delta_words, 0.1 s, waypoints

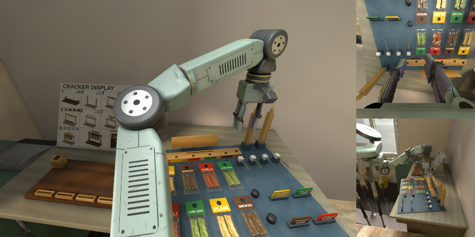R 229 272 437, 0 100 0, -100 0 -10, 44. Base. Head -11 29. Camera 504, 0 49 87, 100 0 0

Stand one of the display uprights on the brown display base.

R near 1 tipaway 0 B579477523
